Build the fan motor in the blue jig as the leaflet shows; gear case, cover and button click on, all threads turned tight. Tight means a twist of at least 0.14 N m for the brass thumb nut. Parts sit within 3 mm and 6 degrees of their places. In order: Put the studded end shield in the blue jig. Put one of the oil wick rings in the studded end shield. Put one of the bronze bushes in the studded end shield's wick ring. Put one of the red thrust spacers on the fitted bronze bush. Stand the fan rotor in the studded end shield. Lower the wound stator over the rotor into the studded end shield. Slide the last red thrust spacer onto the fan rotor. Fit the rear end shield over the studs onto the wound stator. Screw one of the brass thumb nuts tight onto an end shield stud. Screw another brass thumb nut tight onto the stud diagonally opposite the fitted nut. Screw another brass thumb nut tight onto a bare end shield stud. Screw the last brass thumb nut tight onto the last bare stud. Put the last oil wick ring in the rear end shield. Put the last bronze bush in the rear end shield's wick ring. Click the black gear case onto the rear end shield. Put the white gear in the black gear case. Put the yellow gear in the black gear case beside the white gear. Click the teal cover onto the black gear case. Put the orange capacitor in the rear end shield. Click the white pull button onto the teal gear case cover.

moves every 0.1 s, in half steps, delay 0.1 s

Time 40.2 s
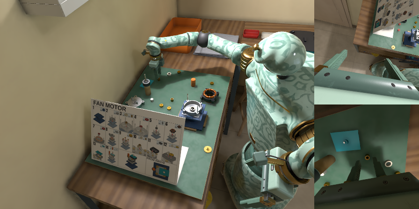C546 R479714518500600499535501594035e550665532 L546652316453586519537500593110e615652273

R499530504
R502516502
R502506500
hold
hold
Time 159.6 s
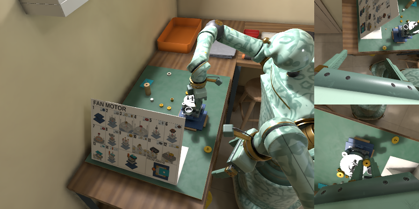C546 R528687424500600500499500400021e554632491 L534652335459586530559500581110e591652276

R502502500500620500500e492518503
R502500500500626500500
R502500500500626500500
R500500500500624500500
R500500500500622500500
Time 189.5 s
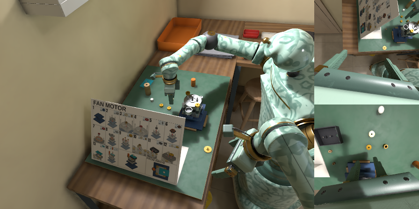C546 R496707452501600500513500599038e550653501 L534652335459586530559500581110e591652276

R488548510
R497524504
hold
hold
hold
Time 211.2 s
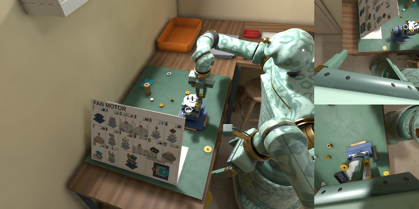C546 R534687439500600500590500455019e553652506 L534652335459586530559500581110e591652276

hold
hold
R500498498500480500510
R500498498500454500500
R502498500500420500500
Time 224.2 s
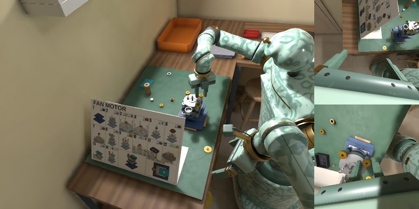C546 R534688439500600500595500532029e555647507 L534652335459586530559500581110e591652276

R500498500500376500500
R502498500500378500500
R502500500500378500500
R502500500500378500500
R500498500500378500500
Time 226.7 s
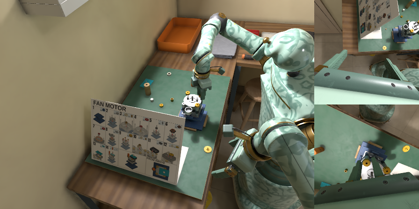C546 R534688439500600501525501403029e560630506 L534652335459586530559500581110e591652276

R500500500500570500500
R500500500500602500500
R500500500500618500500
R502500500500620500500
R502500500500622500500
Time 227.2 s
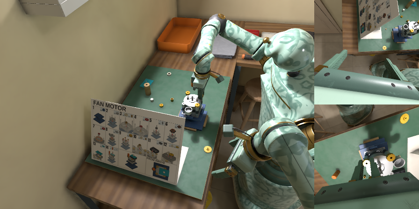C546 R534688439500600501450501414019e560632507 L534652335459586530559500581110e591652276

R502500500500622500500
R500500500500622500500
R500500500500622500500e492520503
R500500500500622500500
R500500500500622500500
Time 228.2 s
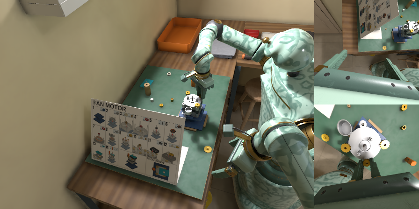C546 R534688439501600500458500591019e557639507 L534652335459586530559500581110e591652276

R500500500500620500500
R500500500500622500500
R500500500500622500500
R500500500500622500500
R500500500500614500500
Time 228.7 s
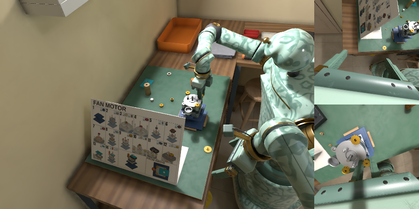C546 R534688439500600500561500579019e556643508 L534652335459586530559500581110e591652276

R500500500500574500500
R500500500500530500500
hold
hold
R500500500500532500500
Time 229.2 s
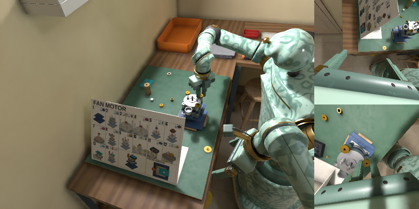C546 R534688439500600500589500546019e555646508 L534652335459586530559500581110e591652276

R500500500500558500500
R500500500500546500500
hold
hold
hold
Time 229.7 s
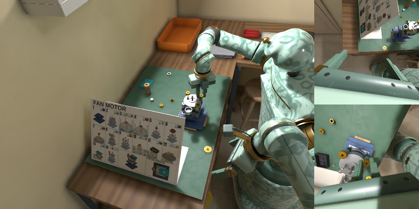C546 R534688439500600500598500521019e555647507 L535652335459586530559500581110e591652276

R500500500500502500512
hold
hold
R502498500
R502486500
R502468500
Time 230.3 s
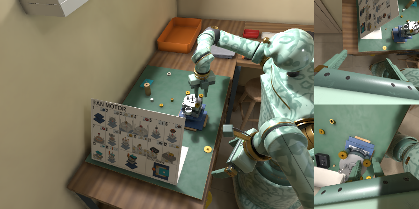C546 R534688439500600500598500520031e555647507 L534652335459586530559500581110e591652276

R502446500
R502428500
R502430500
R502450500
R500472500
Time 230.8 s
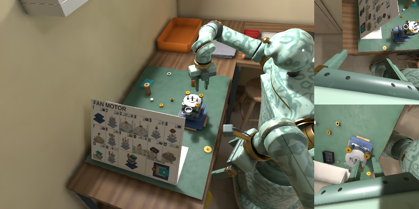C546 R534675439500600500598500520031e557638506 L534652335459586530559500581110e591652276

R500488500
hold
hold
B501499504
B506498517
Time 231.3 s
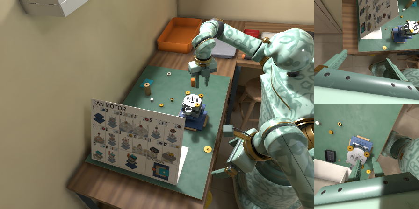C546 R534671439500600500598500520031e557636505 L535652335459586529558500581110e591652276

B512495535
B517493551
B520492560
B520492560
B518493553
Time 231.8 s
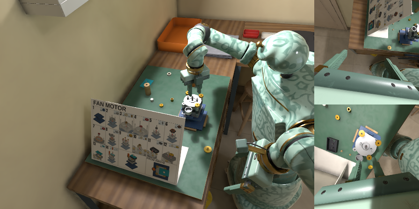C546 R523671425500600500594500535031e539636496 L540652323455586523545500589110e602652273

B513495540
B508497523
hold
hold
hold
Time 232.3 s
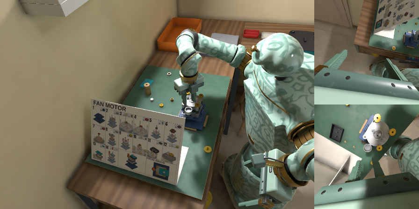C546 R517671415500600500590500544031e523636485 L544652315453586518536500593110e614652272

hold
R498500502500498500506
R487508518500492500500
R474520539500482500500
R461538557500452500500
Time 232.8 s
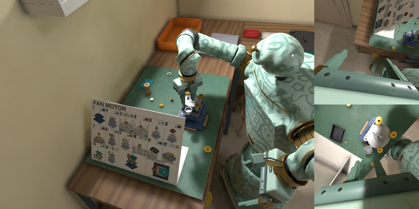C546 R516672418500600500588500547037e524636487 L544652315453586518537500593110e613652272

R454552568500424500500
R451558572500408500500
R453558570500402500500
R454558568500400500500
R452560568500398502500
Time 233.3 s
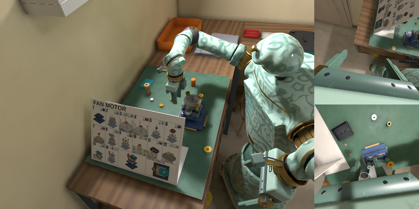C546 R503686435501600500535500594037e527642501 L544652315453586518537500593110e613652272

R451562570500400502500
R452562568502400502500
R454562566500400502500
R454564564500402500500
R459562563500420500500
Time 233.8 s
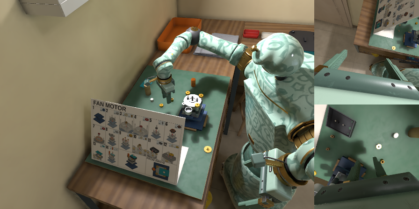C546 R491703452501600500449501586037e531648512 L544652315453586518537500593110e613652272

R464558555500442502500
R477546535500468502500
R490534515
R497518504
hold
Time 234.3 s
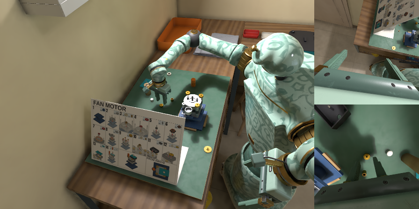C546 R484715462500600500422501562037e533653515 L544652315453586518537500593110e613652272

hold
hold
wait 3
R499516496
R495532493
R495536495
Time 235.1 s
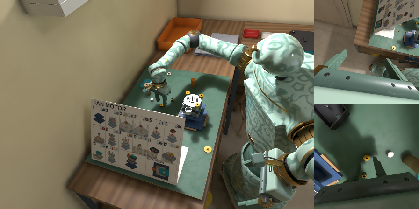C546 R483719461500600500422500562037e532655514 L544652315453586518537500593110e613652272

R496530497
R500516500
R502506500
hold
hold
R500498500500500500463
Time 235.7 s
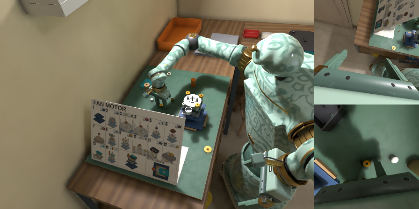C546 R483723461500600500422500562037e531657514 L544652315453586518537500593110e613652272

hold
hold
hold
R502496500
R504480499500496500500
R505460495500488500500
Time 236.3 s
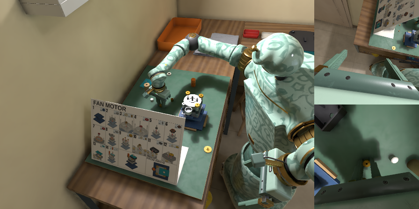C546 R483723461500600500422500562020e531657514 L544652315453586518537500593110e613652272

R510444487500462500500
R513440480500434500500
R516442476500414500500
R516444476500406500500
R517446478500404500500
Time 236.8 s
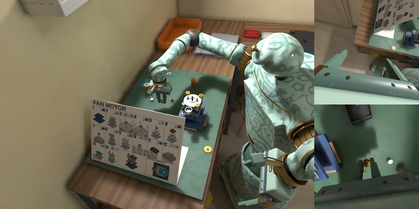C546 R486709456500600500401500516020e532648512 L544652315453586518537500593110e613652272

R517448478500404498500
R518448476500404498500
R516446476500404500500
R516446476500404500500
R518448476500404500500
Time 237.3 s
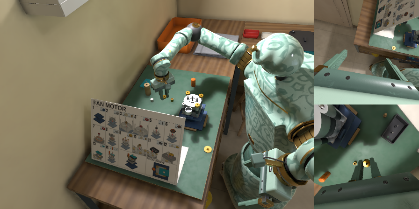C546 R490695450500600500424500435020e532639509 L544652315453586518537500593110e613652272

R518448476500402498500
R518448476500404498500
R518446474500412500500
R518450474500426500500
R515468478500452500500
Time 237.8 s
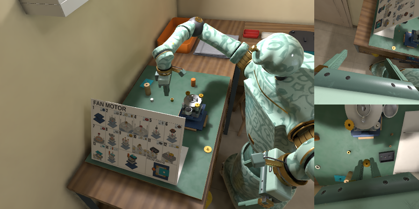C546 R494683445500600500490500401020e533631505 L544652315453586518537500593110e613652272

R511486483500478500500
R507496493500492500500
R502498498
hold
hold
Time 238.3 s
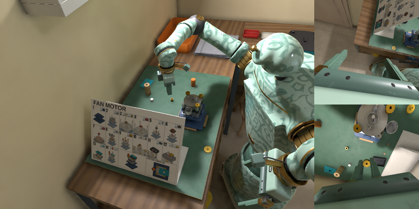C546 R496678441500600501513501401020e534628503 L544652315453586518537500593110e613652272

hold
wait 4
R518498490
R533498479
R545498470
R549500469
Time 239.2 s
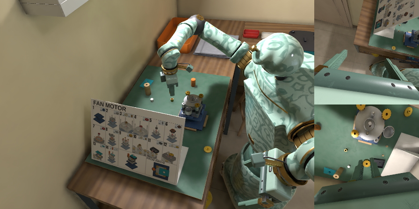C546 R500678438500600501513501401020e534628503 L544652315453586518537500593110e613652272

R551500467
R549502467
R538512475
R524526485
R511534494
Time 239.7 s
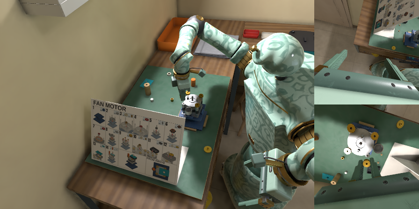C546 R512680431500600501513501401020e533628500 L544652315453586518537500593110e613652272

R504534499
R502526500
R500516500
R500508500
hold
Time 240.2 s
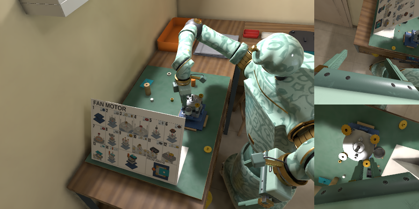C546 R512687430500600501513501401020e531632500 L544652315453586518537500593110e613652272

hold
R502502500500516500500
R502500500500536500500
R500500500500570500500e500498498
R500500500500600500500
R500500500500616500500
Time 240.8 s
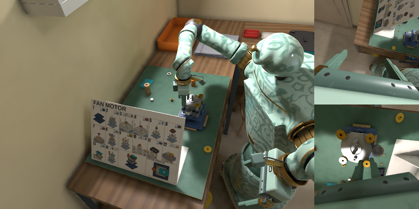C546 R513687430500600501478501403019e531632500 L544652315453586518537500593110e613652272

R500500500500620500500
R500500500500620500500
R500500500500618500500
R500500500500620500500
R500500500500620500500
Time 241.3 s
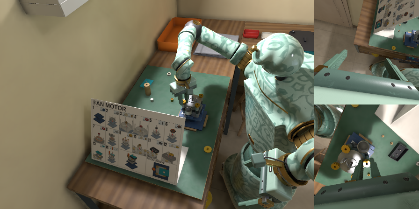C546 R512687430501600500404501473019e529634500 L544652315453586518537500593110e613652272

R500500502500618500500
R500500502502618500500
R500500502502618500500
R500500502500620500500
R502500502500620500500
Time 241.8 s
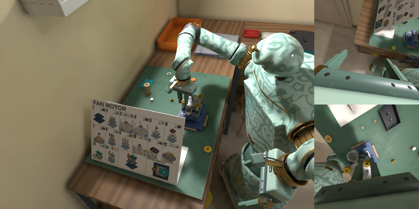C546 R512687430501600500429500571019e528638501 L544652315453586518537500593110e613652272

R502500502500620500500
R502500502500618500500
R502500500500620500500
R502500500500620500500e498508502
R502500500500618500500
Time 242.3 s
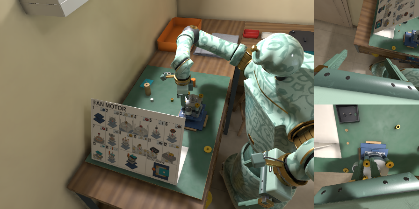C546 R512687430500600500519500598019e527641501 L544652315453586518537500593110e613652272

R502500500502618500500
R502500500500620500500
R502500500500618500500
R502500500500620500500
R502500500500618500500
